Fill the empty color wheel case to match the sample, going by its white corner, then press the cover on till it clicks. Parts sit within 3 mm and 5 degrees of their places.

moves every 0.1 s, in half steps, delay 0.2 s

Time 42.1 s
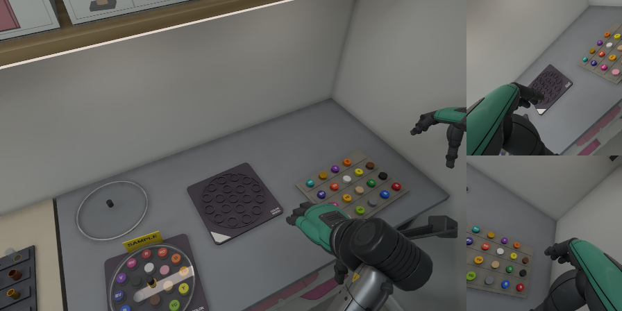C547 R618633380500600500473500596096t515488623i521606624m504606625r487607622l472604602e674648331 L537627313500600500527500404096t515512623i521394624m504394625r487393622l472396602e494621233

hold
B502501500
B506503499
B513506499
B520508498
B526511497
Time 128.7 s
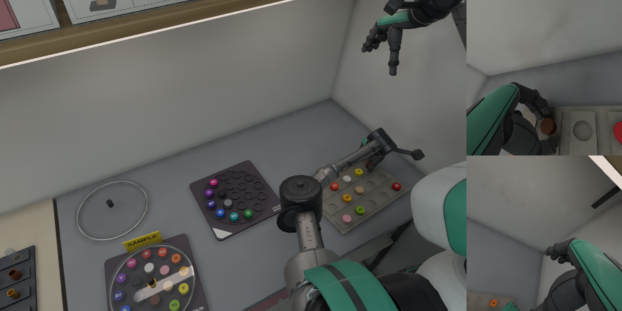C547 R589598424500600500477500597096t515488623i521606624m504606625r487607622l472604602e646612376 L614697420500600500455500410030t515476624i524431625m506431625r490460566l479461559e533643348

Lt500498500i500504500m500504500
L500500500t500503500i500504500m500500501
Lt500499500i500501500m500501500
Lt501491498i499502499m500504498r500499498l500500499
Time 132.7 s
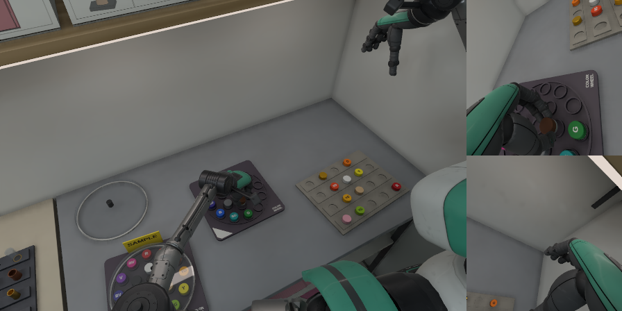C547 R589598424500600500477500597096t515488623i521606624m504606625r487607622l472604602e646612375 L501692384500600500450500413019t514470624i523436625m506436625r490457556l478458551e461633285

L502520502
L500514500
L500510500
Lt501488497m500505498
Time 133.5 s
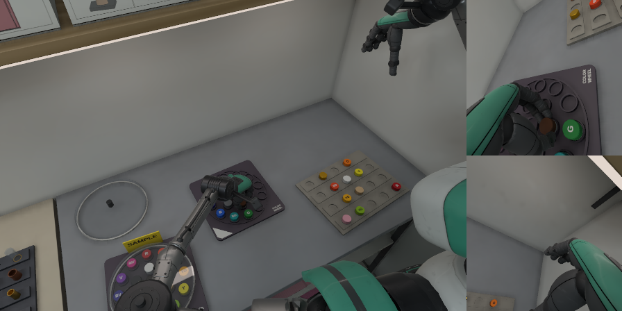C547 R589598424500600500477500597096t515488623i521606624m504606625r487607622l472604602e645613376 L502698385500600500450500413020t514471624i524437625m506436625r490457556l478458551e461634286

Lt500501500i500498500m500497501
Lt500502500i500497500m500497501
Lt500503500m500496501
Lm500495501
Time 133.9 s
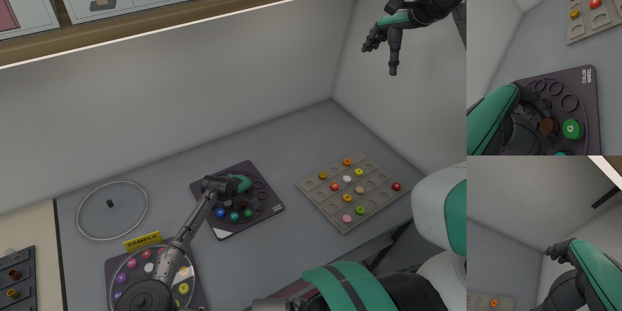C547 R589598424500600500477500597096t515488623i521606624m504606625r487607622l472604602e646612375 L502698385500600500450500413024t514473624i524434625m506435625r490457556l478458551e461634286

Lm500494501
hold
Lm500495501
Lr500501501l500501501
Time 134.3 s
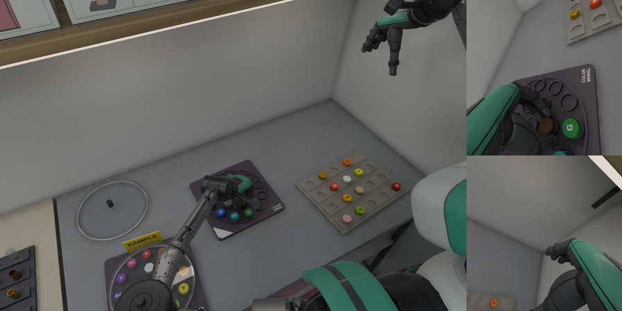C547 R589598424500600500477500597096t515488623i521606624m504606625r487607622l472604602e646612375 L502698385500600500450500413029t514475624i524433625m506431625r490457556l478458551e461634286

Li500499500m500500499r500503503
Li500498500r500502506l501502505
Lm500501500l501501503
L500496500t501501500r500500503l501501506
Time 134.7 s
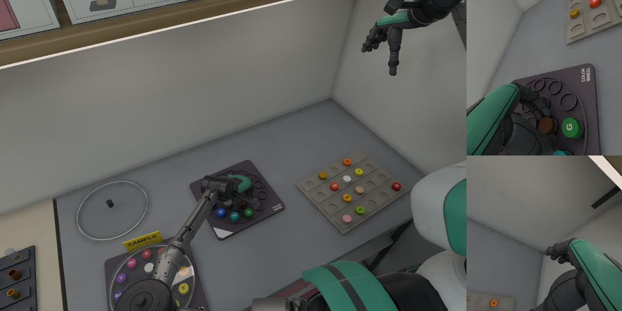C547 R589598424500600500477500597096t515488623i521606624m504606625r487607622l472604602e646612375 L502698385500600500450500413030t514476624i524432625m506429625r490460559l478459553e461634286

L500490498r500500502
L500476498i500499501r500500502l500501504
L504462501r500500502
L522454507r500500502
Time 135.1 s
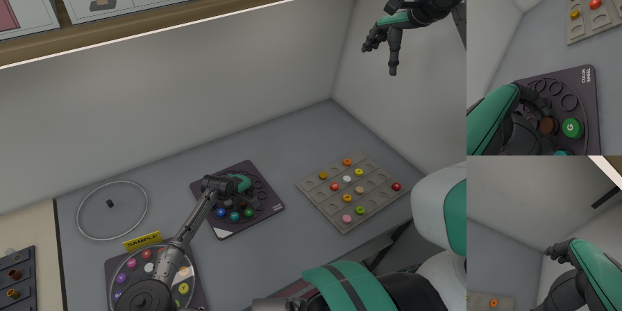C547 R589598424500600500477500597096t515488623i521606624m504606625r487607622l472604602e646612375 L502696384500600500450500413032t515476624i524431625m506430626r490460563l479461558e461634285

L544452515500498500500t500501500i500499500m500499500r500500502
L569458526
L587468534500498500500r500500501
L600480537500498500500e521508575
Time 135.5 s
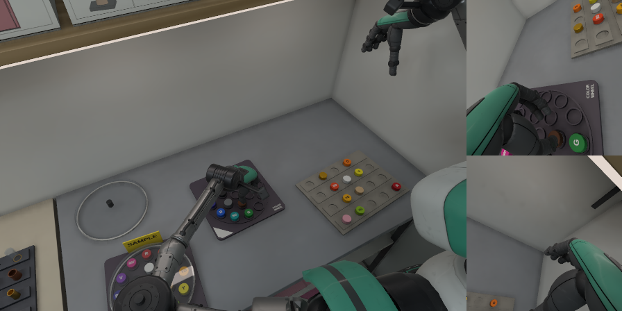C547 R589598424500600500477500597096t515488623i521606624m504606625r487607622l472604602e646612375 L509687387500600500451500413033t515477624i524429626m506429626r490460565l478461559e461633290

L603488539e526508580
L602494537500498500500e532510581
L602498537500498500500e538514582
L600502537502496500500e544512580
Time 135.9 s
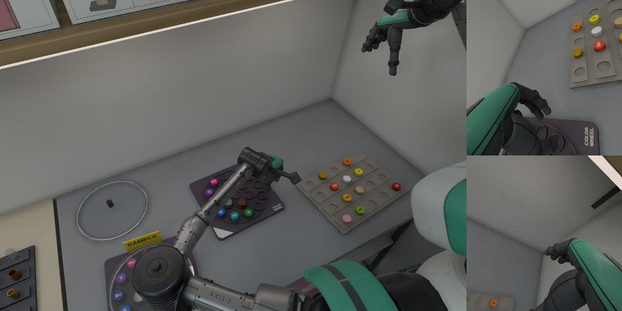C547 R589598424500600500477500597096t515488623i521606624m504606625r487607622l472604602e646613376 L530684395500600500452500412034t515477624i524429626m506429626r490460566l478461559e466635306

L600508537
L600510537
L598514536500498500500
L589518532
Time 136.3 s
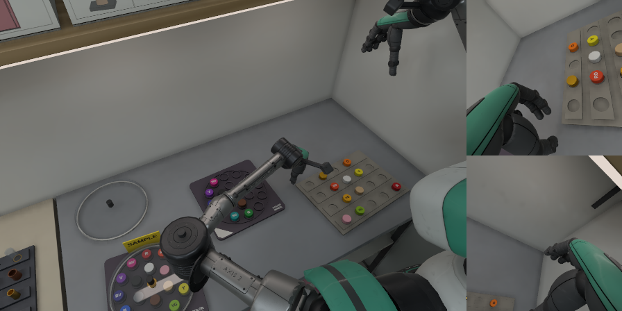C547 R589598424500600500477500597096t515488623i521606624m504606625r487607622l472604602e645612376 L550685402500600500454500411034t515477624i524429626m506429626r490460566l478461559e476638322

L575520526502498500500
L560522522502498500500
L547522516e537506527
L531518510
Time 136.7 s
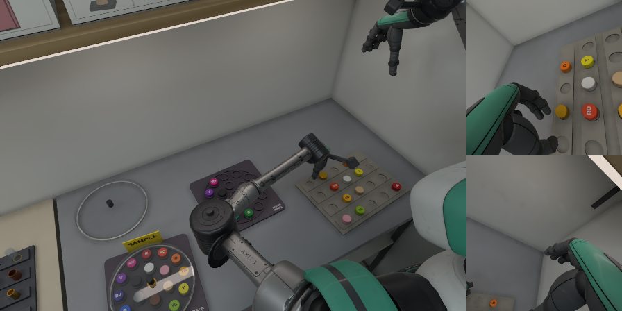C547 R589598424500600500477500597096t515488623i521606624m504606625r487607622l472604602e645612376 L566689408500600500455500411034t515477624i524429626m506429626r490460566l478461559e488641332

L518510506
L507506503
hold
hold
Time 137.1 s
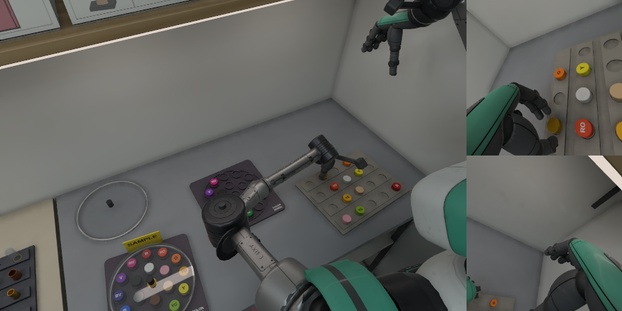C547 R589598424500600500477500597096t515488623i521606624m504606625r487607622l472604602e646612375 L570692410500600500455500411034t515477624i524429626m506429626r490460566l478461559e492642335

hold
L500514500
L502528502
L502530502
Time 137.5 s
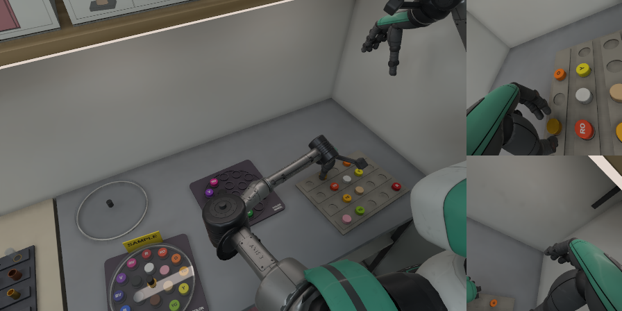C547 R589598424500600500477500597096t515488623i521606624m504606625r487607622l472604602e646612375 L570693410500600500455500411034t515477624i524429626m506429626r490460566l478461559e492642335

L500518502t500498500i500503500m500503500
L500510500500498500500t500495500i500506500m500506500
hold
L500502500t500496500i500506500m500506500
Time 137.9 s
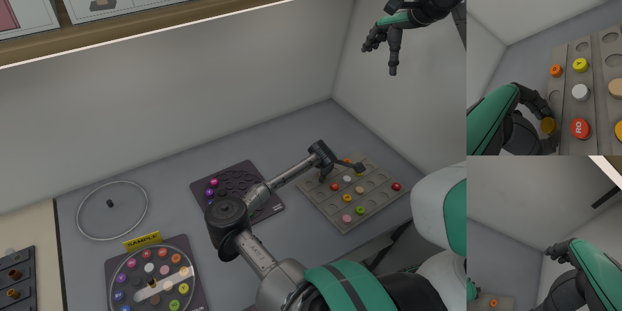C547 R589598424500600500477500597096t515488623i521606624m504606625r487607622l472604602e646612376 L571697410500600500455500410029t515475624i524432626m506431626r490460566l478461559e492644335

L500500500t500496500i500504500m500505500
hold
Lt500497499i500503499m500502499
Lt501491497i499505498m500505497r500500498l501500498
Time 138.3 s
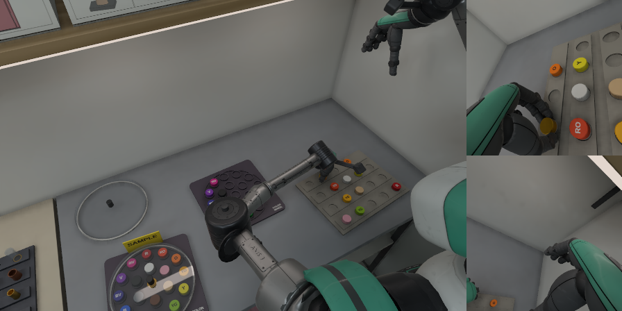C547 R589598424500600500477500597096t515488623i521606624m504606625r487607622l472604602e646612376 L571698410500600500456500410021t515472624i524436626m506436626r490460566l478461559e493645335

L500498498t501485495i499508497m500508496r500500497
L500482498t501484495i499508497l501499497
L496464499i499509498m500508497r500500497
L476450495r500500497l501500498
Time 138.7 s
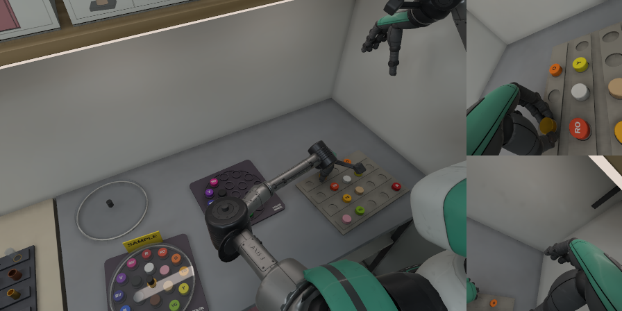C547 R589598424500600500477500597096t515488623i521606624m504606625r487607622l472604602e646612376 L571697410500600500456500410019t515470624i524437625m506437625r490460563l479461557e492644335

L452450488500498500500l500500498
L424456482500494500500r500500497l500500498
L405468480500494500500e438476450
L394478476500494500500i498508497r500499497l500499498
